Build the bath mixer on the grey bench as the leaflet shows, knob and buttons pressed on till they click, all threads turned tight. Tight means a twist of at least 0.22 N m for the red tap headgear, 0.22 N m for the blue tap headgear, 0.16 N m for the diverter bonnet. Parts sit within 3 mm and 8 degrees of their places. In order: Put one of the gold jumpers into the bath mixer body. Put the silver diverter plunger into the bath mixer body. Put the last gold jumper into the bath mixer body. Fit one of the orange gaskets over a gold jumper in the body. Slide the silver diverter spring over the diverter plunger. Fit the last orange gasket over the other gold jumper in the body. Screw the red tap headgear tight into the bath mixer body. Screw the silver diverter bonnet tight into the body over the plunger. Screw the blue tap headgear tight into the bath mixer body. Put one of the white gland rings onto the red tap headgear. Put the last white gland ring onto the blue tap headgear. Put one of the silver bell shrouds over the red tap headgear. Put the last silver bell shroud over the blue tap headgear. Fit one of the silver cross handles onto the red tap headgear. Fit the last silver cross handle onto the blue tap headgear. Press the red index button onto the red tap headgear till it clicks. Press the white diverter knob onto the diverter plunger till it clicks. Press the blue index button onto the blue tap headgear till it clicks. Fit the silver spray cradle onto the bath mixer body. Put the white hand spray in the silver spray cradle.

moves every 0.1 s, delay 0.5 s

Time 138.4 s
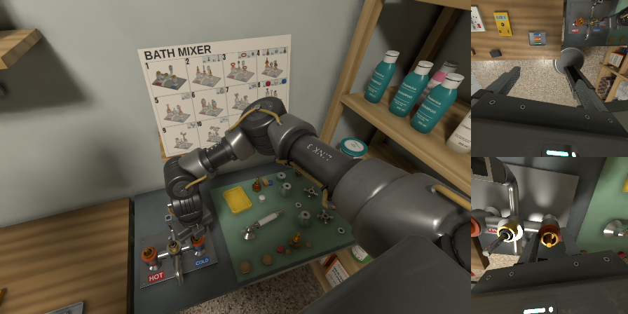C543 R467671332500600500577500563043e516569348 L398560274500600500600500508110e375483215 E473543

R500499500
R501490500
R502479501
R509470508
R517467516
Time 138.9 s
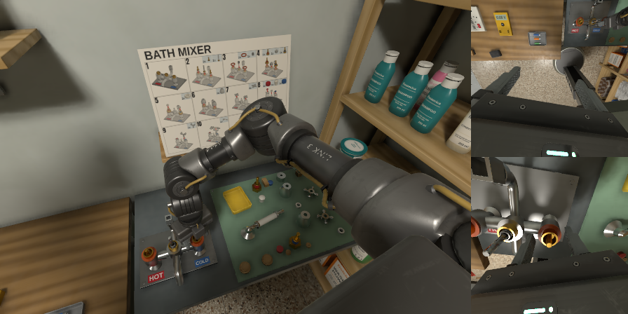C543 R467671332500600500577500563059e516569348 L398560274500600500600500508110e375483215 E473543

R520475520503504503500
R521489522508509506489
R524502527510512506500
R530507533510512506500
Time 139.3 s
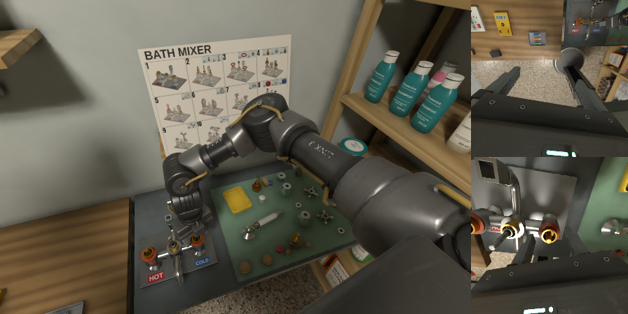C543 R467665333500600500577500563059e519563350 L398560274500600500600500508110e375483215 E473543

R535510537510512506500e542504507
R536510538510512505500
R536510537510511505500
R536510537511511504500
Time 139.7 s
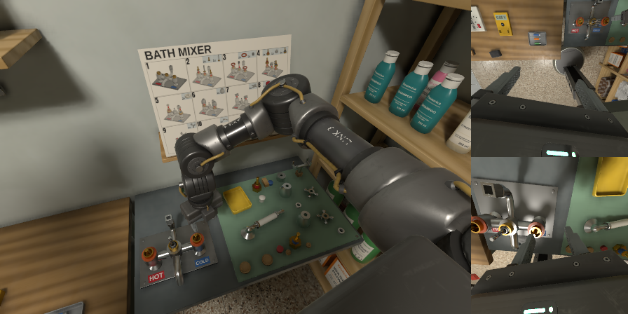C543 R476656342494600508583500556054e532559355 L398560274500600500600500508110e375483215 E473543

R537510537511511504500
R537510537511511503500
R538510538511511503500e532507496
R536509538511511503500
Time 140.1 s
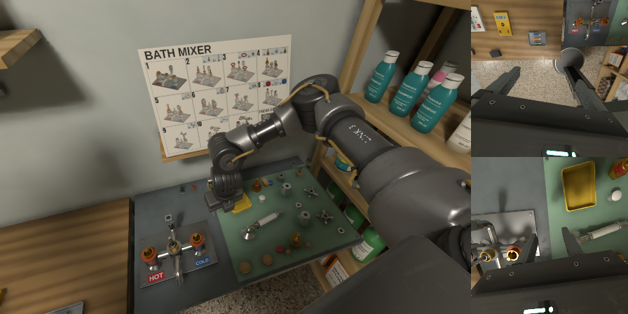C543 R492661360489596526592500539048e550561357 L398560274500600500600500508110e375483215 E473543

R533508533511511502500
R530507528511511501500
R521509521507507501500
R512513512
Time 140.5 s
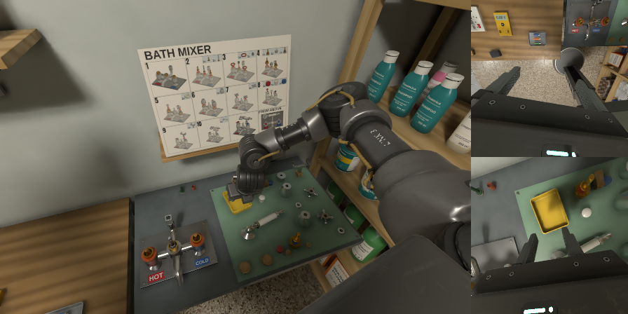C543 R506665374490591541597500525048e565565356 L398560274500600500600500508110e375483215 E473543

R505510505501500500500
R501504501
hold
hold
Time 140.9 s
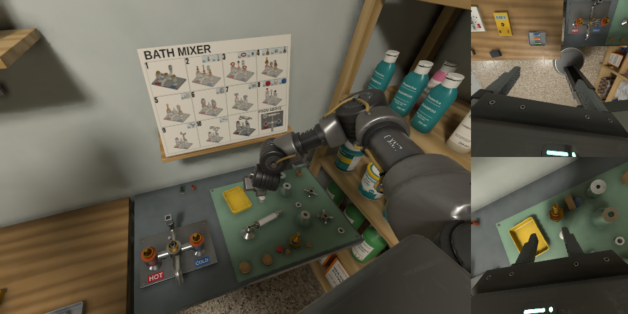C543 R520668388495583555600500509048e573569354 L398560274500600500600500508110e375483215 E473543

hold
hold
R499512508500501500500
R498524516
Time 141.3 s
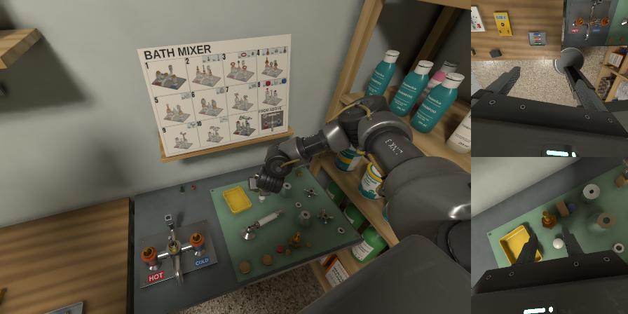C543 R522672390495582556600500509048e574570354 L398560274500600500600500508110e375483215 E473543

R498528519e484516499
R498527519e483514499
R499523515e486515498
R500516511
R500508505
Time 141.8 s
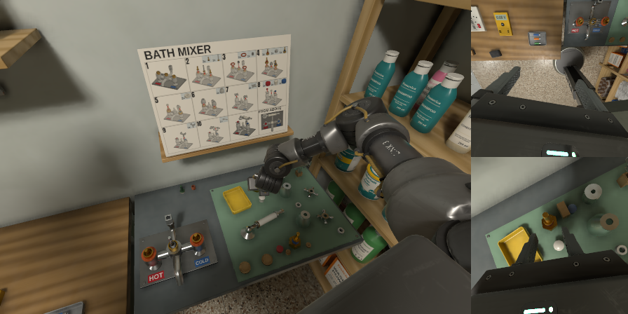C543 R521677393496583556600500508048e571574354 L398560274500600500600500508110e375483215 E473543

R500502502
hold
R500500500500500500480
hold
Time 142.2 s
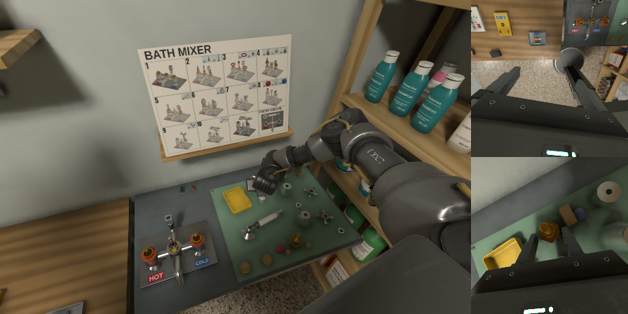C544 R521687400496583556600500508048e565580353 L398560274500600500600500508110e375483215 E473543

hold
hold
hold
hold
hold
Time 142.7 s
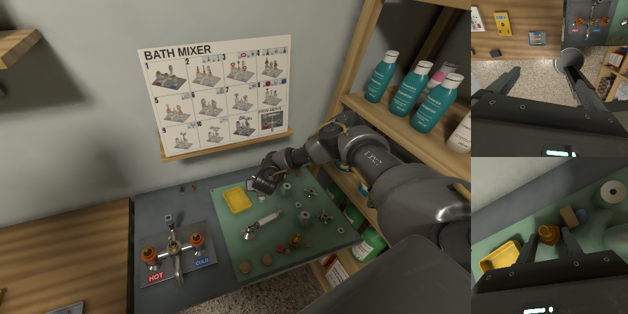C543 R521687401496582556600500508048e565580353 L398560274500600500600500508110e375483215 E473543

hold
R496489496
R491478491
R479475482500497500500
R468478472500494500500
R462480467500493500500
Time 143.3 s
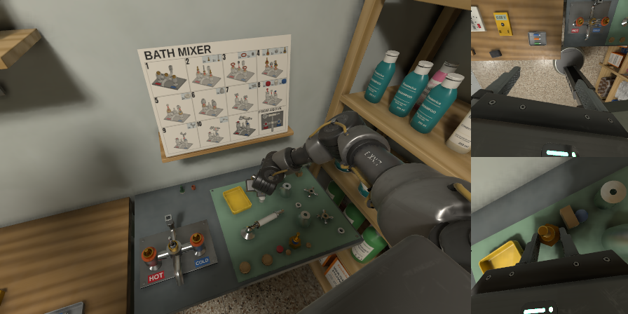C543 R521687400496583556600500508039e565580353 L398560274500600500600500508110e375483215 E473543

R461482466500493500500e478492504
R460482466500493500500
R462482466500494500500
R462482465500494500500
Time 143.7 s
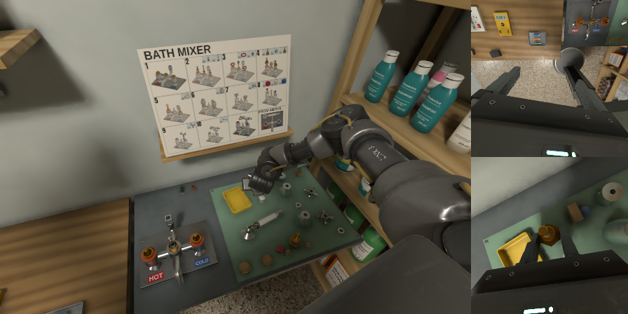C543 R510677391492582556599500513039e564576354 L398560274500600500600500508110e374483215 E473543

R461481466500494500500
R462481467500494499500e460495498
R461481466500493499500e457493496
R461482466500493500500e457494493
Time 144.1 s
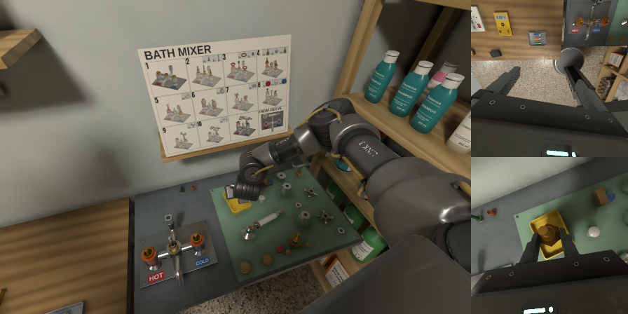C544 R494670376487582555597500523039e554573355 L398560274500600500600500508110e375483215 E473543

R461482466500494500500e455493491
R462481466500494500500e447480487
R462481466500494500500e443469484
R462481465500493500500e445467480
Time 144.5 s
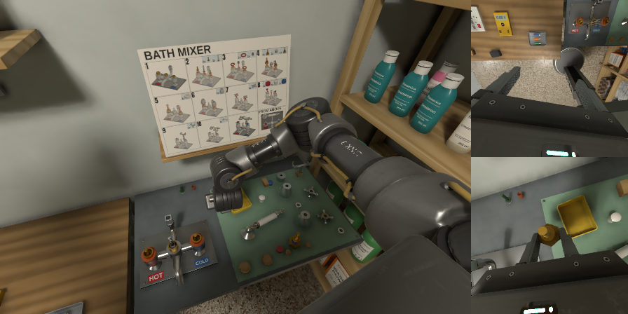C543 R479663363482583554595500532039e538572354 L398560274500600500600500508110e375483215 E473543

R462482466500493500500e451471476
R461481465500494500500e454476475
R462482465500493500500e457477473
R462488465500492500500e465484471
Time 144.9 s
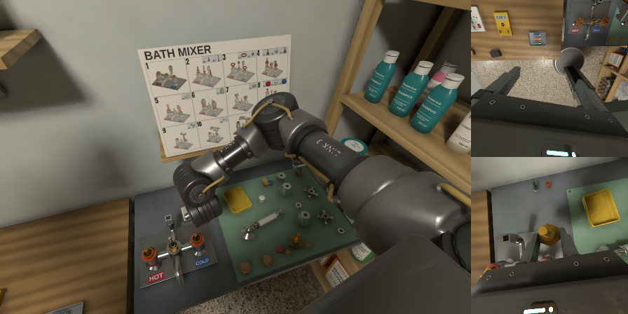C544 R463655348477582552591500541039e516564349 L398560274500600500600500508110e375483215 E473543

R463496467500491500500e471498477
R468512472500494500500e479519480
R476527478e482530480
R487531488e489528486
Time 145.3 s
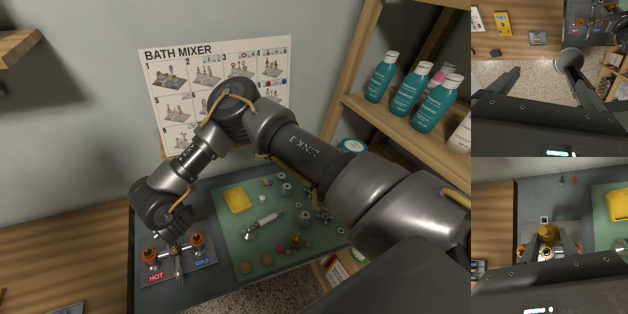C543 R446647333472582549587500550039e496552338 L398560274500600500600500508110e375483215 E473543

R495525496e499525496
R500513499e503516501
hold
hold
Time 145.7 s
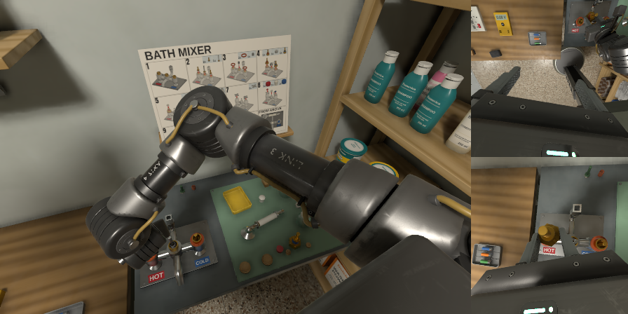C543 R433652321468583547582499557039e485558328 L398560274500600500600500508110e375484215 E473543

hold
R500500500
hold
hold
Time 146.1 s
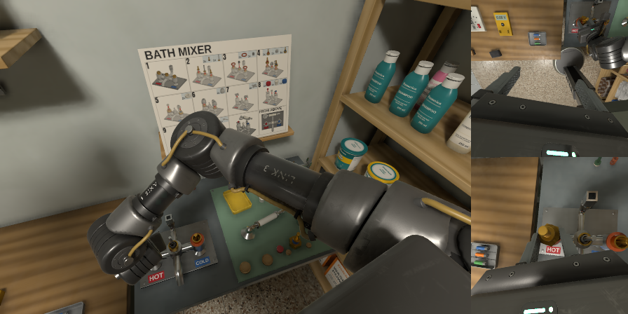C544 R431658320468583546582500557039e485565326 L398560274500600500600500508110e375483215 E473543

hold
hold
hold
hold
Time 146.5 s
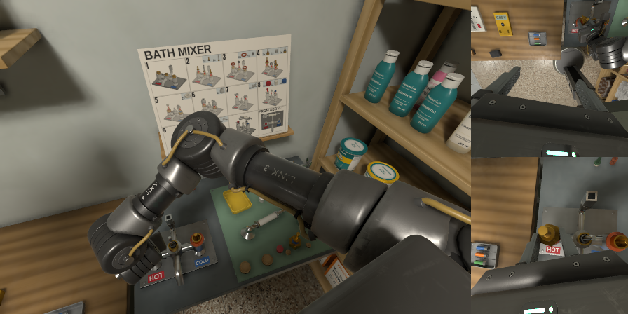C543 R431658320468583547582500557039e485565327 L398560274500600500600500508110e375483215 E473543

hold
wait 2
R500501500
R500503500
R500504500
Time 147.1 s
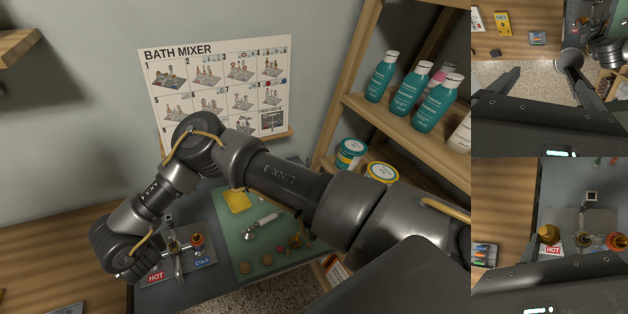C543 R431658320468583546582500557039e485565327 L398560274500600500600500508110e375483215 E473543

R500505500e504509503
R500505500e505511503
R501505500e505512502
R501505500
R501505500
R500504500
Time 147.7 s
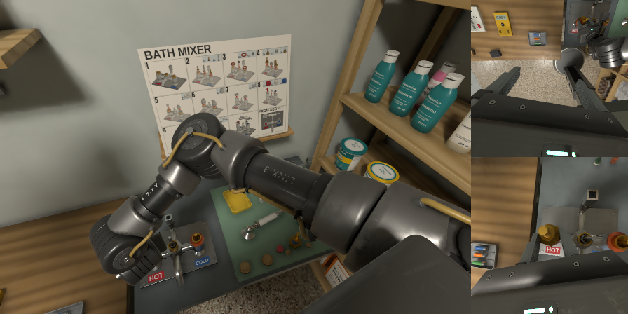C543 R431660320468583546582500557039e486567327 L398560274500600500600500508110e375483215 E473543

R500505499
R500505499
R500505500
R500505500
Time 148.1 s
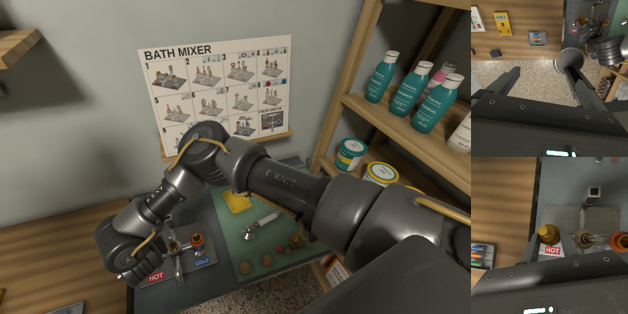C543 R431662320468583546582500557039e487571327 L398560274500600500600500508110e375483215 E473543

R501505500e504509501
R501499500e501500501
hold
hold
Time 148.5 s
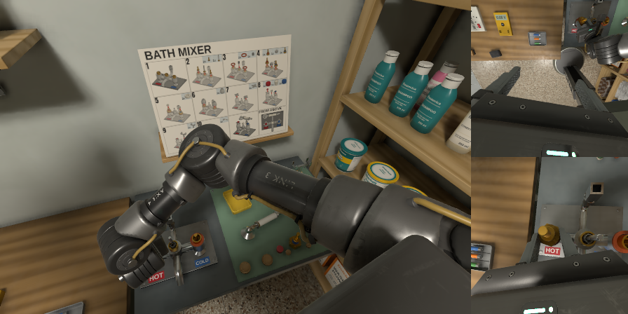C543 R431664320468582547582500557039e487572327 L398560274500600500600500508110e375483215 E473543

hold
hold
hold
R501499500
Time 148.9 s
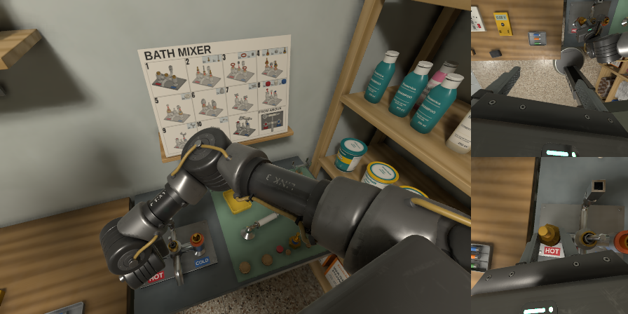C543 R431665320468583547582500557039e487573327 L398560274500600500600500508110e375483215 E473543

hold
hold
hold
R500500500500500500514
hold
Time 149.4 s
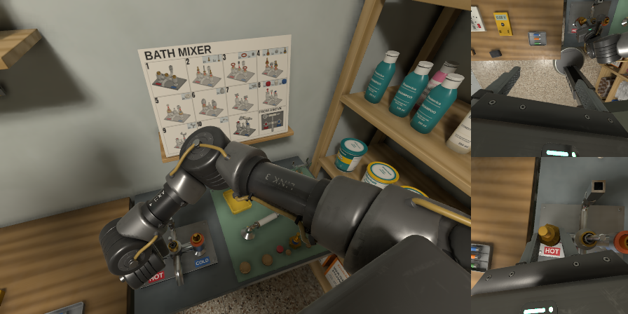C543 R431665320468582547582500557039e487573327 L398560274500600500600500508110e375483215 E473543

hold
hold
hold
R500500500497500498500
R500500500493500495500
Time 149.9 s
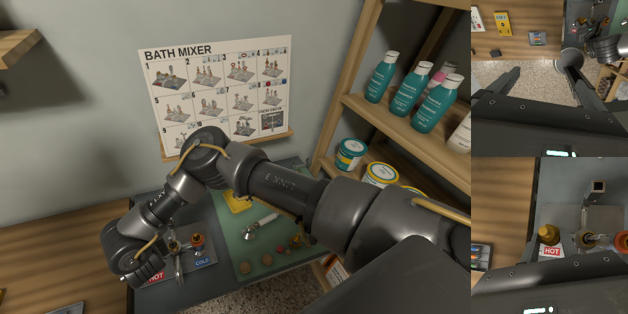C543 R431665320468583546582500557047e487573327 L398560274500600500600500508110e375483215 E473543

R500501500490500493500
R500502500488500492500
R500502501487500491500
R500501500486500491500
